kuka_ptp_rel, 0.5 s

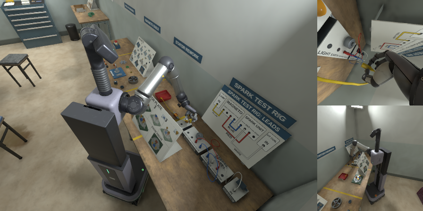R joints 131 17 -29 112 -67 -62 88, 222 -476 177, -86 -10 -50, 10 -99 2, 2, tips 15 27 90, 17 47 92, 6 38 52, -9 37 46. Torso joints 834. Base. Camera -432 -428 986, 66 19 -73, 30 -95 3

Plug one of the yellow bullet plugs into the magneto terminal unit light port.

PTP_REL {A1 12.17, A2 -10.50, A3 4.41, A4 1.16, A5 7.21, A6 -12.85, A7 -7.70}
GRIP(0.0)
SET_thumb({thumb_x 1.3, thumb_y 6.2, thumb_z -3.1})
SET_index({index_x 1.3, index_y -5.4, index_z -3.4})
